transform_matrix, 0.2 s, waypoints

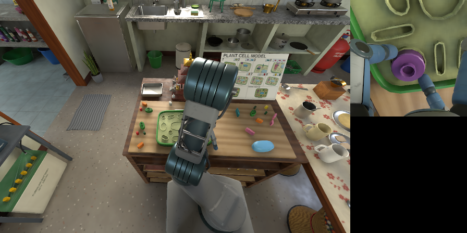R 417 12 51, 0 0 -100, 55 -84 0, 53, tips 0 -36 158, 116 0 145, 0 36 158, -112 0 148. Base. Camera 14 163 742, 60 0 -80, 0 -100 0
matrix: 0.835 0.550 0.002 0.417 0.550 -0.835 -0.002 0.012 0.000 0.002 -1.000 0.051; gripper: 0.053; thumb: 0.000 -0.036 0.158; index: 0.116 0.000 0.145; middle: 0.000 0.036 0.158; ring: -0.112 0.000 0.148
base: 0.000 0.000 0.000

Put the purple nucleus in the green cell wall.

matrix: 0.835 0.550 0.002 0.417 0.550 -0.835 -0.002 0.012 0.001 0.002 -1.000 0.056; gripper: 0.064; thumb: 0.000 -0.042 0.158; index: 0.121 0.000 0.141; middle: 0.000 0.042 0.158; ring: -0.120 0.000 0.142
